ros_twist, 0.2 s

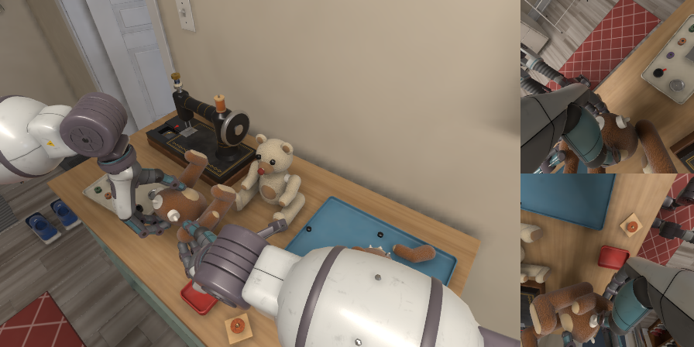R 546 257 169, 23 95 -19, -26 -12 -96, 25, tips 22 31 153, 28 78 155, 6 76 155. L 579 370 168, 64 -18 -74, 75 -6 66, 69, tips 22 -14 153, 31 -104 155, 6 -103 154. Base. Camera 386 -106 678, 53 50 -69, 64 -76 -6

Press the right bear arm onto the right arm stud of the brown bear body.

right_twist: {linear: {x: 0.014, y: 0.072, z: -0.001}, angular: {x: 0.02, y: -0.03, z: 0.01}}
right_gripper: {position: 0.010}
right_thumb: {thumb_x: 0.000, thumb_y: 0.000, thumb_z: 0.000}
right_index: {index_x: 0.000, index_y: 0.000, index_z: 0.000}
right_middle: {middle_x: -0.001, middle_y: -0.007, middle_z: -0.002}
left_twist: {linear: {x: 0.000, y: 0.000, z: 0.000}, angular: {x: 0.00, y: 0.00, z: 0.00}}
left_gripper: {position: 0.055}
left_thumb: {thumb_x: 0.000, thumb_y: 0.000, thumb_z: 0.000}
left_index: {index_x: 0.000, index_y: 0.000, index_z: 0.000}
left_middle: {middle_x: 0.000, middle_y: 0.000, middle_z: 0.000}
cmd_vel: {linear: {x: 0.000, y: 0.000}, angular: {z: 0.00}}
